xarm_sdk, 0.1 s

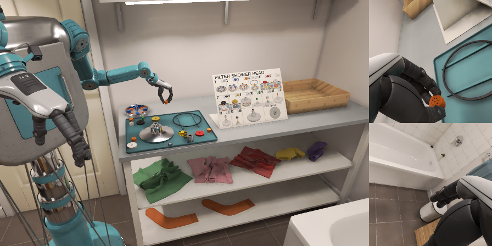R 524 -216 1229, 0 0 -100, 100 0 0, 96, tips 15 -12 123, 21 106 124, 4 106 125. L 177 650 926, 1 0 -100, -52 -86 -1, 13, tips 15 -33 124, 23 -62 125, 6 -61 125. Base. Camera 898 -427 1465, -43 77 -47, 88 48 -3
right.set_servo_cartesian([523.9, -216.1, 1228.9, -179.9, -0.1, 90.0])
right.set_gripper_position(850)
right.move_thumb(15.0, -12.0, 123.1)
right.move_index(21.2, 105.6, 124.3)
right.move_middle(4.0, 106.3, 125.3)
left.set_servo_cartesian([177.2, 650.1, 926.4, -179.7, -0.2, -31.0])
left.set_gripper_position(119)
left.move_thumb(14.9, -32.8, 123.9)
left.move_index(23.4, -61.8, 125.1)
left.move_middle(5.7, -60.7, 124.8)
base.move(0.0, 0.0, 0.0)

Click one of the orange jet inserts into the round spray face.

right.set_servo_cartesian([524.1, -216.0, 1228.9, -179.9, -0.1, 90.0])
left.set_servo_cartesian([113.4, 654.9, 932.4, -180.0, 0.3, -29.0])
left.set_gripper_position(1)
left.move_thumb(17.8, -55.9, 114.8)
left.move_index(22.2, -49.5, 120.8)
left.move_middle(5.4, -49.8, 119.8)
base.move(0.1, 0.0, 0.0)
